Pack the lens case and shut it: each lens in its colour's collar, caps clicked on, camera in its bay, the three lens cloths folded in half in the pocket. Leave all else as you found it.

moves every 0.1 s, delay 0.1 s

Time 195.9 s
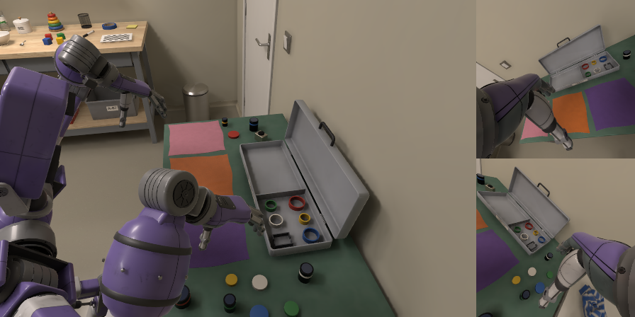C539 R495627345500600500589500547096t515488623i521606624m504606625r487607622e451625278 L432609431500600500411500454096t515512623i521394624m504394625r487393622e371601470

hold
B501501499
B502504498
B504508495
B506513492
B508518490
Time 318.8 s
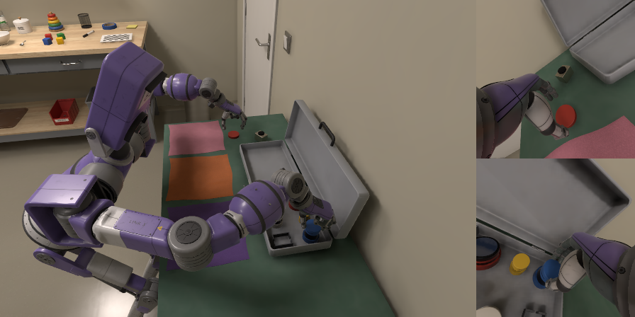C539 R559683393501600500600499500040t514517624i524572625m506572625r490543556e474640347 L495688539500600500401500484067t515495625i523412625m507412625r490460566e397643546

R500506500
R500507500
R500507500
R500508500
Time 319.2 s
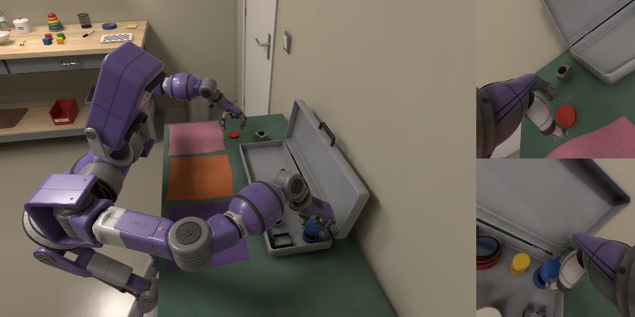C539 R559683393501600500600499500040t514517624i524572625m506572625r490543556e474640347 L495688539500600500401500484067t515495625i523412625m507412625r490460566e397643546

R500509500t506540487i497479494
R500510499
R500511499
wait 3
R500508500
R500505500
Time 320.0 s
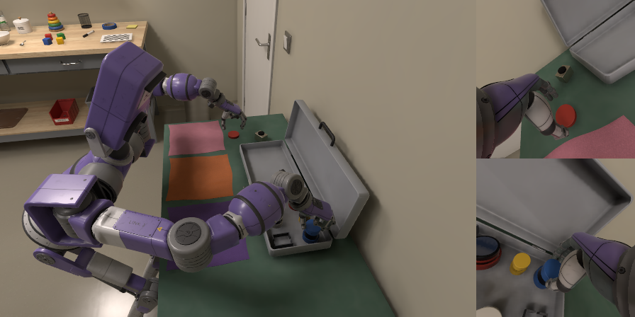C539 R559684393501600500600499500040t514517624i524572625m506572625r490543556e474640347 L494688539500600500401500484067t515495625i523412625m507412625r490460566e397643546

R500503500
R500501499
R500498500
R500496500
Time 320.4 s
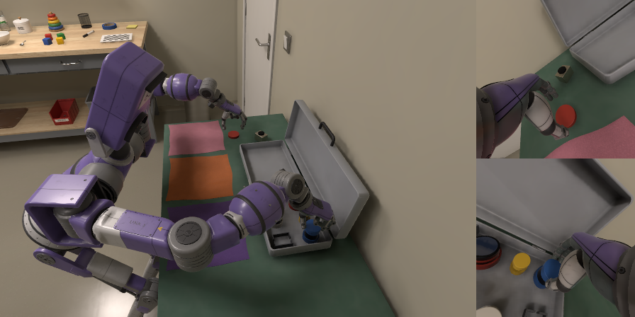C539 R559683393501600500600499500040t515517624i524572625m506572625r490543556e474640347 L495688539500600500401500484067t515495625i523412625m507412625r490460566e397643546

R500496500
hold
hold
hold
hold
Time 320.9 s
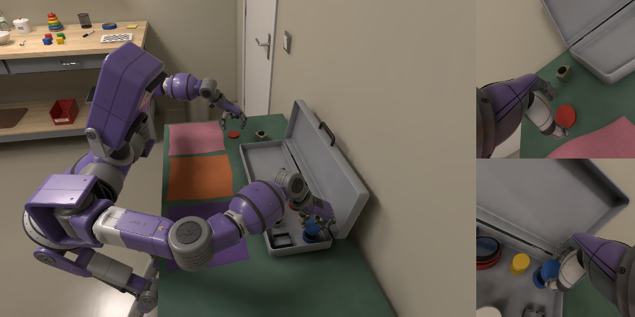C539 R559683393500600500600500500040t515517624i524572625m506572625r490543556e474640347 L495688539500600500401500484067t515495625i523412625m507412625r490460566e397643546

R500501500
R500502500
R500503500
hold
hold
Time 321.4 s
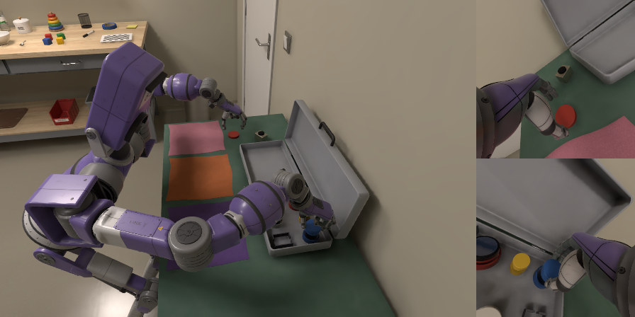C539 R559683393501600500600499500040t515517624i524572625m506572625r490543556e474640347 L495688539500600500401500484067t515495625i523412625m507412625r490460566e397643546

Rt503531492i498484496m500486495
Rt501511499i499494499m500495499
Rt500499500i500501500m500501500
Rt500499500
Rt500499500i500502500m500502500
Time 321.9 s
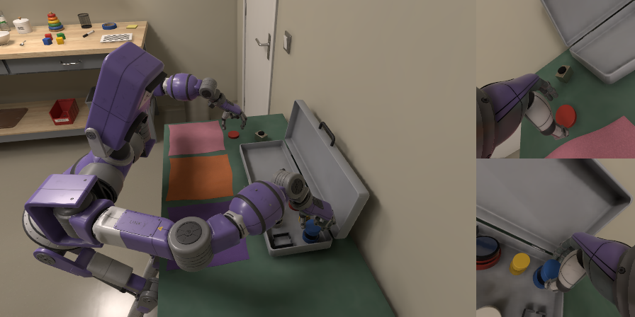C539 R559683393501600500600499500044t515514625i524573625m506574625r490543556e474640347 L495688539500600500401500484067t515495625i523412625m507412625r490460566e397643546

Rt500499500i500502500m500502500
Rt501496499i500506500m500505500r500499502
Rt500494500i500508500m500509500r500499505
Rt500497500m500506500r500497506
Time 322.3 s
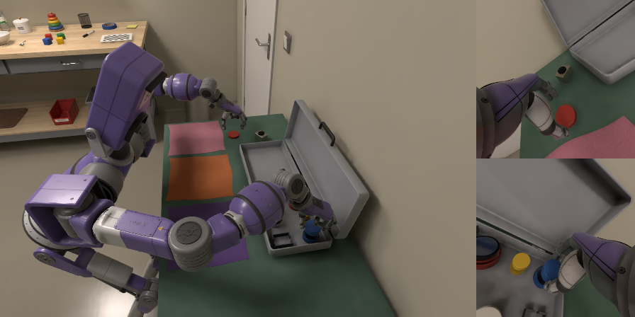C539 R559683393500600500600500500051t515511624i524578625m506578625r490543557e474640347 L495688539500600500401500484067t515495625i523412625m507412625r490460566e397643546

Rr500498506
Rt500502500m501501500r500499505
hold
Rr500500502
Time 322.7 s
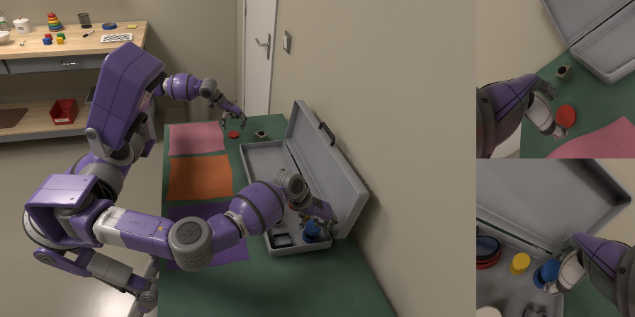C539 R559683393500600500600500500057t515510624i524583625m506583625r490540565e474640347 L495688539500600500401500484067t515495625i523412625m507412625r490460566e397643546

hold
hold
R500488500 L500501500
R499477498 L500503500
R493469490 L500504500
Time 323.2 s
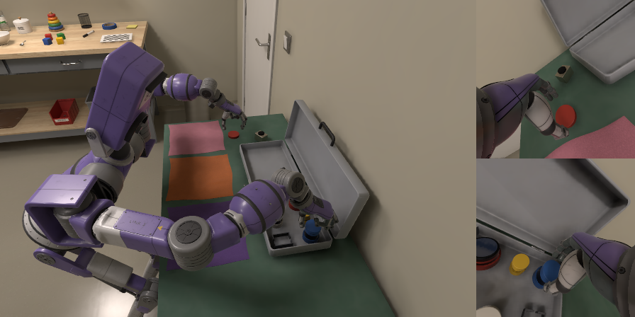C539 R559680393501600500600499500057t515511624i524583625m507583625r490540566e474639347 L495689539500600500401500484067t515495625i523412625m507412625r490460566e397643546

R485471479 L500505500
R478479469500501500500 L500504500
R474488463500502501500e479492460 L500504500
R472494460500502501500 L500505500
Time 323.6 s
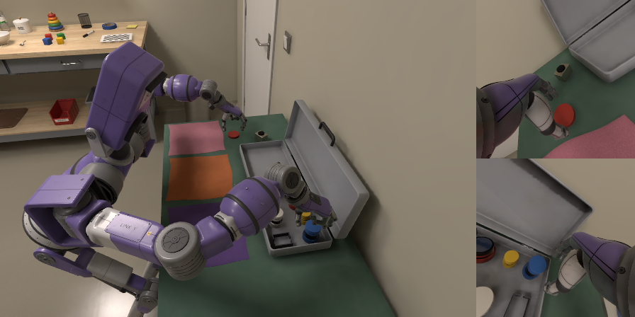C539 R552670384501600500600499499057t515511624i524583625m507583625r490540566e470634339 L495690539500600499401500484067t515495625i523412625m507412625r490460566e397643546

R471494460500502501500 L500505500
R471494459 L500505500
R471494460500502501500 L500505500
R471494459500502501500 L500505500
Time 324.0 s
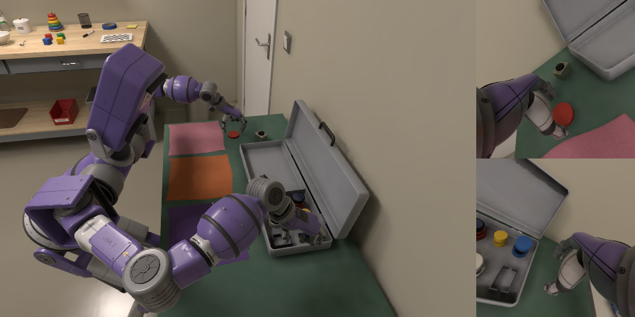C539 R540668367501600500600499496057t515511624i524583625m507583625r490540566e459633323 L495693539500600499401500484067t515495625i523412625m507412625r490460566e396644546

R472494461500502501500 L500505500
R471494459 L500505500
R471494461500502501500 L500505500
R473495463 L500505500
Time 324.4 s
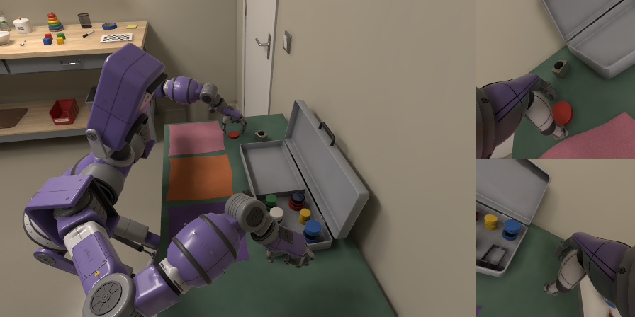C539 R528665351500600500600500494057t515511624i524583625m507583625r490540566e446634310 L495695539500600499401500484067t515495625i523412625m507412625r490460566e397644546

R477495468500501500500e470499483 L500504500
R481496473500501500500 L500503500
R486497480 L500502500
R492499489 L500502500
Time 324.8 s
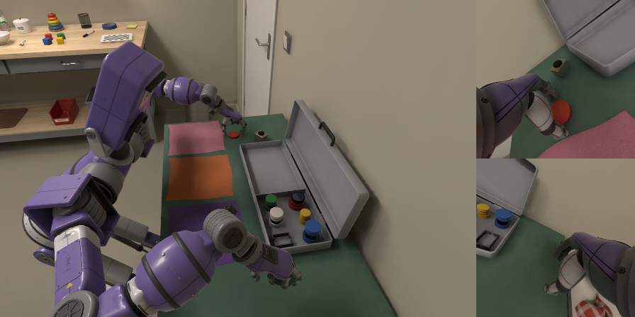C539 R519663338501600500600499492057t515511624i524583625m507583625r490540566e432635301 L495696539500600500401500484067t515495625i523412625m507412625r490460566e397643546

hold
hold
hold
L500501500
L500502500
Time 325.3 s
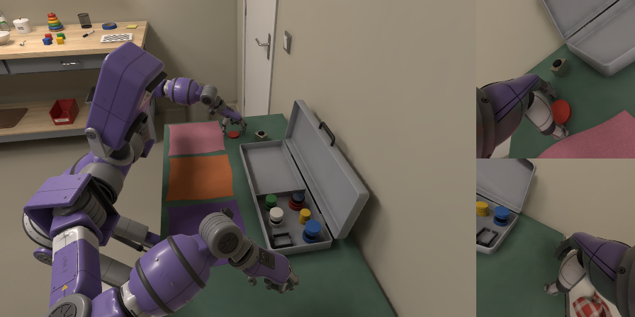C539 R518663337500600500600500492057t515511624i524583625m507583625r490540566e431635301 L495696539500600500401500484067t515495625i523412625m507412625r490460566e397643546

L500504500
L500504499
L500503500
hold
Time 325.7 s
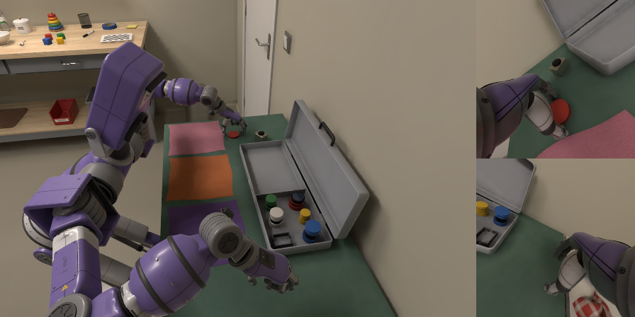C539 R518663337500600500600500492057t515511624i524583625m507583625r490540566e431635301 L495697539500600500401500484067t515495625i523412625m507412625r490460566e397643546

L500500500
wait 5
Lt500497500i500503500m500503500
Lt500495500i500505500m500505500
L499500500
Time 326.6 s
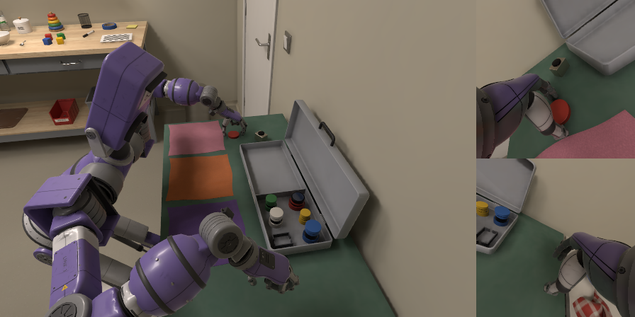C539 R518663337500600500600500492057t515511624i524583625m507583625r490540566e431635301 L495697539500600500401500484067t515494624i523413625m507412625r490460566e397643546

Lt500496500i500505500m500505500
Lt500496500i500505500m500505500
Lt500496500i500505500m500505500
Lt500496500i500505500m500505500
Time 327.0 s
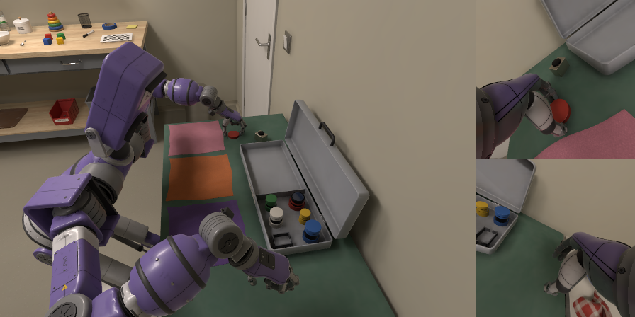C539 R518663337500600500600500492057t515511624i524583625m507583625r490540566e431635301 L495697539500600500401500484054t515489625i523420625m507418625r490460566e397643546

Lt500496500i500505500m500505500
Lt500501500i500499500m500505500
Lt500493499i500503499m500503499
Lt501479497i499510499m500508498r500500498
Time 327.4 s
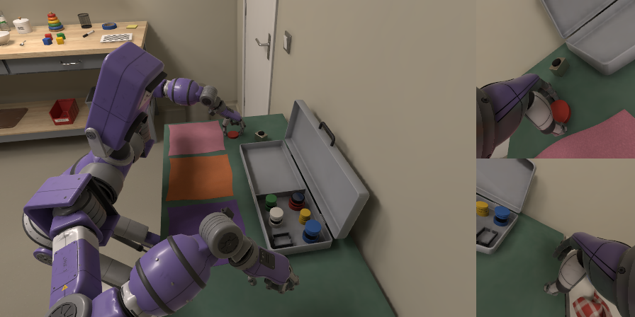C539 R518663337500600500600500492057t515511624i524583625m507583625r490540566e431635301 L495697539500600500401500484050t515488625i524422626m507423626r490460566e397643546

Lt502466492i499516497m499514496r500500497
Lt503465491i498517497m499516495r500500497
Lt503465491i498519496m499518495r500500497
Lr500500497
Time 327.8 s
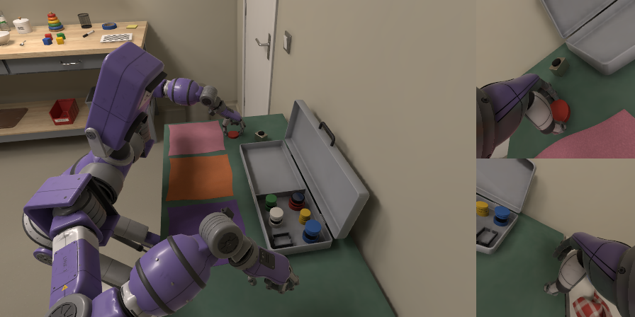C539 R518663337500600500600500492057t515511624i524583625m507583625r490540566e431635301 L495697539500600500401500484046t515484624i524423625m506423625r490460563e397643546

Lr500500497
Lt504464490r500499497
L500498500
L500487500r500499498
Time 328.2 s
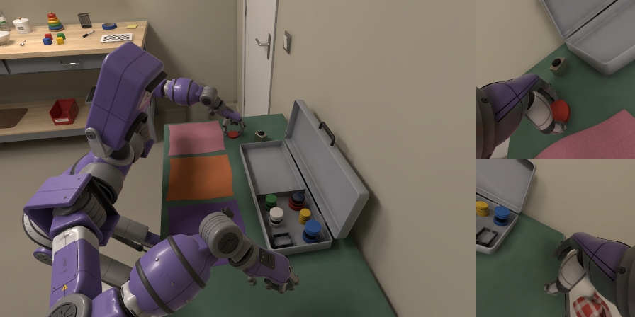C539 R518663337500600500600500492057t515511624i524583625m507583625r490540566e431635301 L495697539500600500401500484046t515485624i524424625m505424625r490459559e397643546

L500473500
L500458500r500499498
L502454496
L510463482500501500500
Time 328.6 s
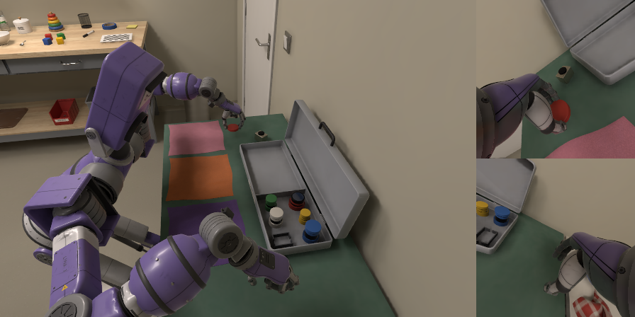C539 R518663337500600500600500492057t515511624i524583625m507583625r490540566e431635301 L495685539500600500401500484046t515485624i524424625m505424625r490458556e396642546

L517476468500503500500
L522489458500504500500
L524496454500504500500
L525500453500504500500
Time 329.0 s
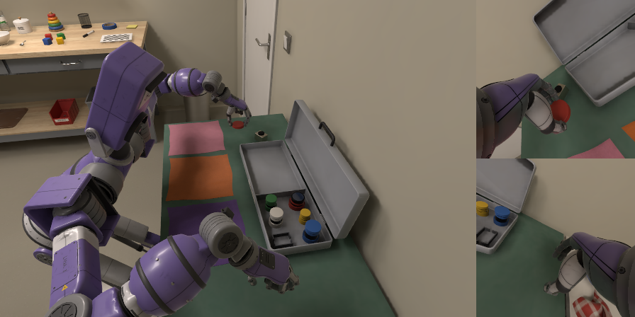C539 R518663337500600500600500492057t515511624i524583625m507583625r490540566e431635301 L502676525500600500401500487046t515485624i524424625m505424625r490458556e405641547

L525500453500504500500
L524500452500504500500
L524500453500505500500t502465490r500499500
L525499452500505500500e546500489
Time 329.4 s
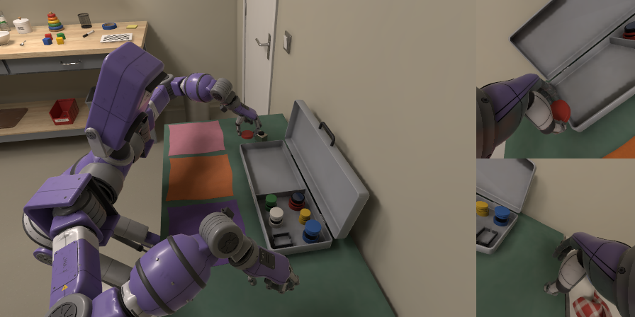C539 R518663337500600500600500492057t515511624i524583625m507583625r490540566e431635301 L512676506500600500400500493046t515485624i524424625m505424625r490457556e422642545

L525500452500504500500e547497485
L525499453500504499500e544498482
L525500453500504499500e544500479
L524500453500504500500e543500476
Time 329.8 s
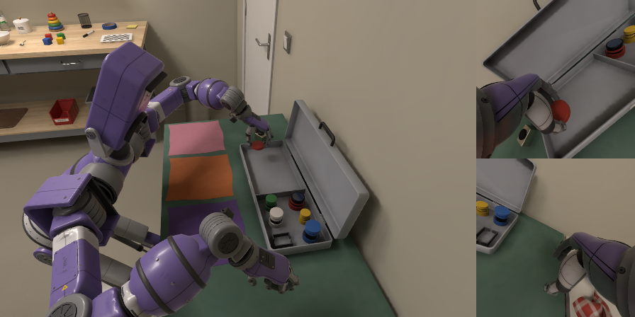C539 R518663337500600500600500492057t515511624i524583625m507583625r490540566e431635301 L522676487500600500400500499046t515485624i524424625m505424625r490457556e441642539

L525500452500504500500e542498473
L524499453500505499500
L524499452500505499500
L524500453500504500500
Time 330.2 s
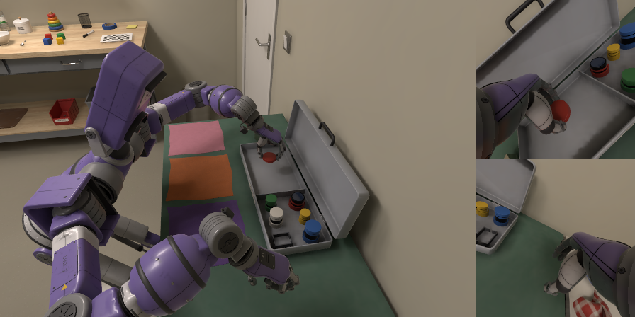C539 R518663337500600500600500492057t515511624i524583625m507583625r490540566e431635301 L532676467500600500400500506046t515485624i524424625m505424625r490457556e459641529

L525500453500504500500
L525500453500504499500
L524499453500504499500e526496462
L524499453499505499500
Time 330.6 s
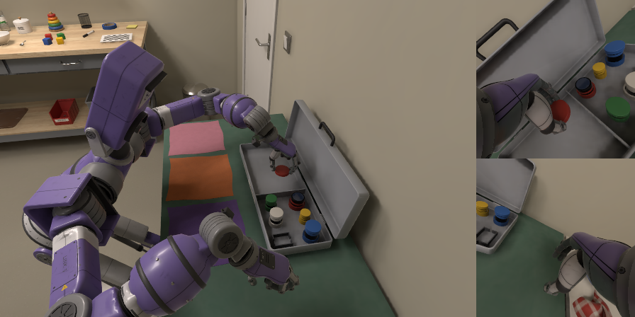C539 R518663337500600500600500492057t515511624i524583625m507583625r490540566e431635301 L542676448499600500401499511046t515485624i524424625m505424625r490457556e473641513

L523500455500504499500
L521506460500504499500
L516513469
L509519484
